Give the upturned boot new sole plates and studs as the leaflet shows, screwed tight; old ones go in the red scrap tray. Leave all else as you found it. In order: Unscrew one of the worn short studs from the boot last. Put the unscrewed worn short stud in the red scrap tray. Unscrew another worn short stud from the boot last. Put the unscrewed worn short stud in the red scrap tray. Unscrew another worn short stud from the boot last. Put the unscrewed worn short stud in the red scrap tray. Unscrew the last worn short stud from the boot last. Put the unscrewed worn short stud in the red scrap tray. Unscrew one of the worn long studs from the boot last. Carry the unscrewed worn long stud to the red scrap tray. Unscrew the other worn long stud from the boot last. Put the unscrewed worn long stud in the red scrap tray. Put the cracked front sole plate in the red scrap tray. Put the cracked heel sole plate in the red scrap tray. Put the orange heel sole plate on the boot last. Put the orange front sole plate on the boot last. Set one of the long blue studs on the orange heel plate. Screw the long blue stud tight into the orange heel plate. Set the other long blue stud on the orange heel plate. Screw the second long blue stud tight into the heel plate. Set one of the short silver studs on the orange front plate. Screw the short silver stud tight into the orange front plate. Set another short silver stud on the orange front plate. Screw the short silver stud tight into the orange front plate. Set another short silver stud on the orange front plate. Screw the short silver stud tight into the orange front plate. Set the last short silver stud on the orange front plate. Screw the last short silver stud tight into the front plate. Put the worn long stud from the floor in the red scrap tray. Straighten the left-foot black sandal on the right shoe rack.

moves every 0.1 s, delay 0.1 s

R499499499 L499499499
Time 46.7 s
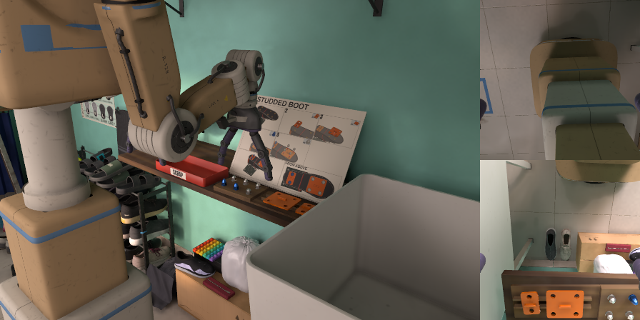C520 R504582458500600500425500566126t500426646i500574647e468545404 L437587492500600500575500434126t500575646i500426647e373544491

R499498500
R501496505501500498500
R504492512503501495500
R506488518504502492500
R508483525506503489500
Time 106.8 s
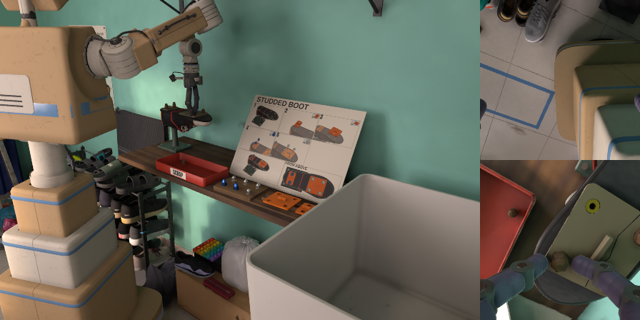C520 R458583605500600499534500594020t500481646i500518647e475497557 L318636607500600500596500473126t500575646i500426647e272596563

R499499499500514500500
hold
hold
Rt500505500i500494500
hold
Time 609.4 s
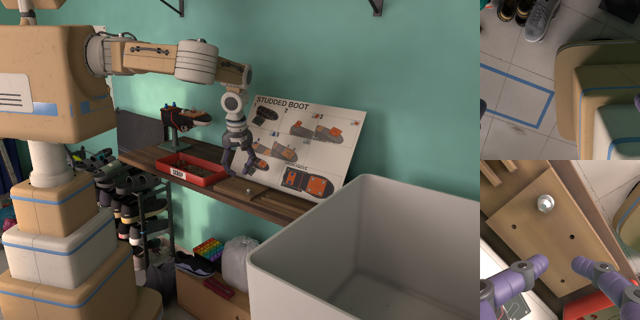C520 R503612519505599514403508476019t500482646i500518646e476523467 L318636607500600500596500473126t500575646i500426647e273595563

R514508483495494500500
R507508492495499501500
R502504497
hold
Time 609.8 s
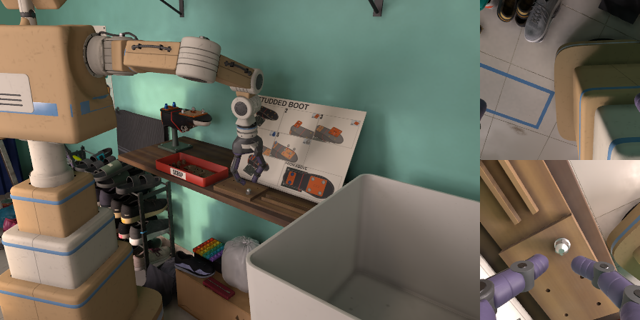C520 R509615512504600508406506467019t500482646i500518646e477522468 L318636607500600500596500473126t500575646i500426647e273595563

hold
R499498499
R499503500498499501500e504503504
R499511501494496503500e513506517
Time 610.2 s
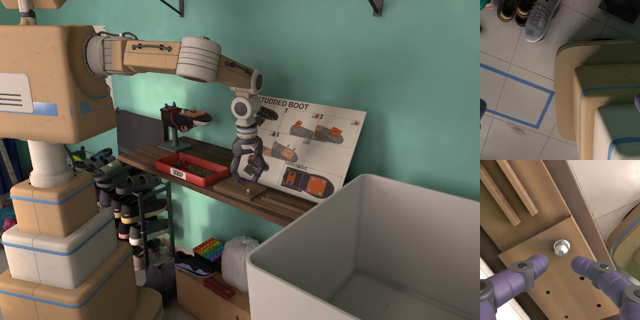C520 R509615512504600508406506468019t500482646i500518646e478522468 L318636607500600500596500473126t500575646i500426647e273595563

R500515501493495503500
R500515501
R499510500
R498503499499500500500
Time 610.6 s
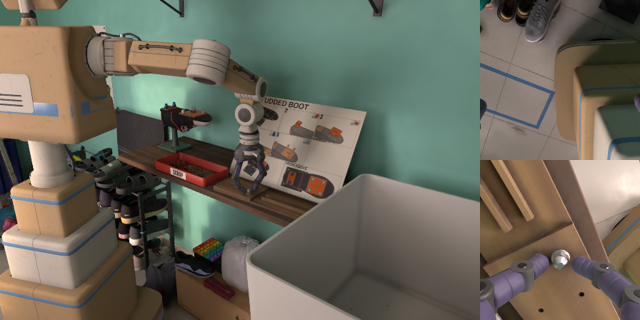C520 R509621513500600501407500463019t500482646i500518646e482524474 L318636607500600500596500473126t500575646i500426647e272595563

hold
hold
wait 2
Rt500504500i500496500
hold
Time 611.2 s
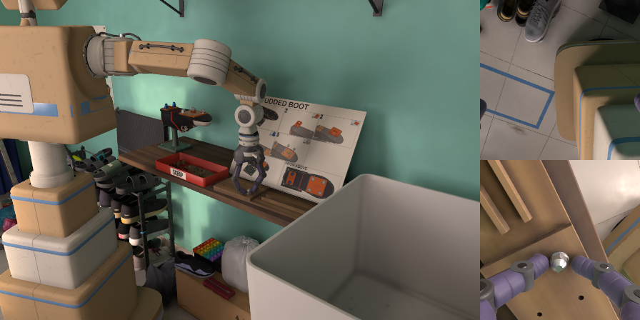C520 R509623513500600500407500463019t500482646i500518646e483524475 L318636607500600500596500473126t500575646i500426647e272595563

Rt500504500
Rt500504500i500496500
Rt500502500
Rt500504499i500494498
Rt500511495i500483492
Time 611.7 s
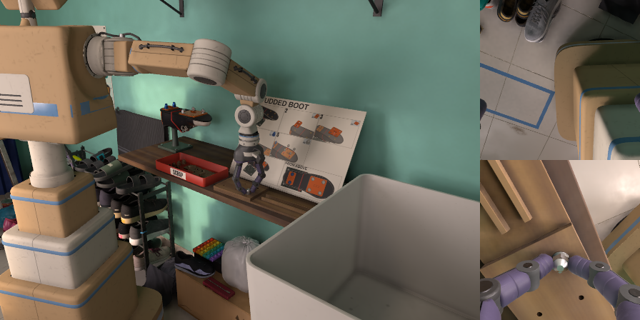C520 R509623513500600500407500463011t500486646i500514647e483524475 L318636607500600500596500473126t500575646i500426647e272595563

Rt500519490i500473485
R499498499t500520489i500472484
R499493499t500520490i500471485
R499487499501500499500
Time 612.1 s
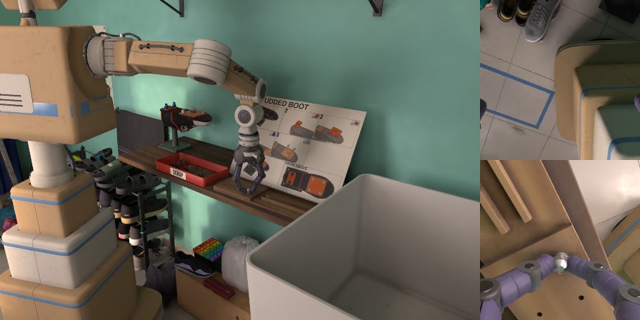C520 R509623513500600500407500463008t500488645i500512645e483524475 L318636607500600500596500473126t500575646i500426647e272595563

R499482499505500497500
R498480499507500496500i500471484
R499486499506500497500
R499494499
